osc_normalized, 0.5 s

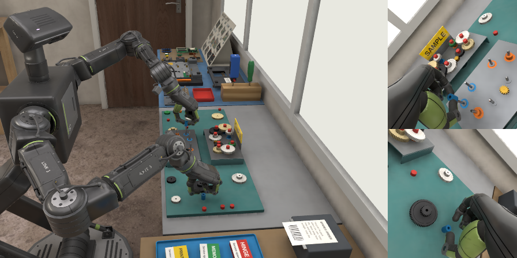R 526 -282 34, 0 0 -100, 98 17 0, 12, tips 18 28 106, 18 66 108, 6 44 74, -10 40 66, -21 39 59. L 503 71 81, -1 0 -100, -94 34 0, 2, tips 17 -35 106, 19 -57 108, 7 -45 63, -10 -43 56, -22 -42 51. Base. Camera 401 -1081 715, 10 87 -49, 99 -10 2

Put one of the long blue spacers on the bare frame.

[0.001, 0.008, -0.002, 0.000, 0.000, 0.000, 0.75, 0.000, 0.000, 0.000, 0.000, 0.000, 0.000, 0.000, 0.000, 0.000, 0.000, 0.000, 0.000, 0.000, 0.000, 0.000, 0.005, 0.010, 0.005, 0.000, 0.000, 0.000, 1.00, 0.000, 0.000, 0.000, 0.000, 0.000, 0.000, 0.000, 0.000, 0.000, 0.000, 0.000, 0.000, 0.000, 0.000, 0.000, 0.000, 0.000, 0.000]
